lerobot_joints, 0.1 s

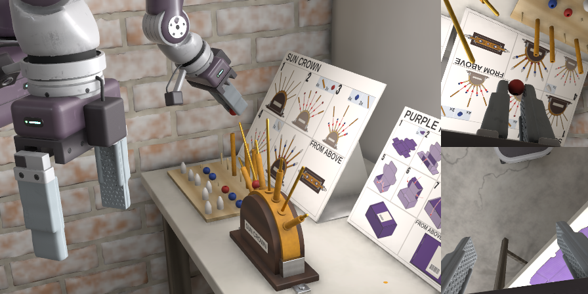R joints -17 20 18 126 0 16 17, 334 -104 1074, 0 0 -100, 0 100 0, 94. L joints 64 21 57 105 -4 -43 -1, 235 529 999, 31 56 -77, -87 50 1, 17. Torso joints 873. Base. Camera 653 -516 1317, -37 86 -34, 92 38 -5
{"right_j1.pos": -17.0, "right_j2.pos": 20.1, "right_j3.pos": 18.0, "right_j4.pos": 126.4, "right_j5.pos": -0.1, "right_j6.pos": 15.7, "right_j7.pos": 17.1, "right_grip.pos": 100, "left_j1.pos": 64.3, "left_j2.pos": 21.0, "left_j3.pos": 56.9, "left_j4.pos": 105.4, "left_j5.pos": -3.5, "left_j6.pos": -43.1, "left_j7.pos": -0.8, "left_grip.pos": 18, "t1.pos": 872.8, "forward.pos": 0.0, "left.pos": 0.0, "turn_left.pos": 0.0}

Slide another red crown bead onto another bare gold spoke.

{"right_j1.pos": -17.1, "right_j2.pos": 20.0, "right_j3.pos": 18.0, "right_j4.pos": 126.4, "right_j5.pos": 0.0, "right_j6.pos": 15.6, "right_j7.pos": 17.0, "right_grip.pos": 100, "left_j1.pos": 56.5, "left_j2.pos": 15.6, "left_j3.pos": 57.3, "left_j4.pos": 110.9, "left_j5.pos": -2.0, "left_j6.pos": -44.0, "left_j7.pos": 0.1, "left_grip.pos": 14, "t1.pos": 872.7, "forward.pos": 0.0, "left.pos": 0.0, "turn_left.pos": 0.0}
